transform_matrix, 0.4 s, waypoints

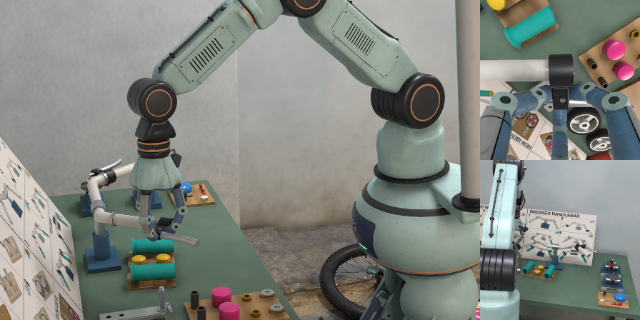R 537 198 156, 1 6 -100, -52 85 5, 18, tips 0 -16 146, 16 9 146, -14 8 145. Base. Camera 575 1472 733, -14 -93 -33, -99 16 -1
matrix: -0.855 -0.519 0.013 0.537 -0.517 0.854 0.065 0.198 -0.045 0.048 -0.998 0.156; gripper: 0.018; thumb: 0.000 -0.016 0.146; index: 0.016 0.009 0.146; middle: -0.014 0.008 0.145
base: 0.000 0.000 0.000

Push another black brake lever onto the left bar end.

matrix: -0.837 -0.548 0.009 0.582 -0.546 0.835 0.059 0.174 -0.040 0.044 -0.998 0.156; gripper: 0.003; thumb: 0.000 0.004 0.135; index: -0.009 -0.008 0.129; middle: 0.008 -0.006 0.130
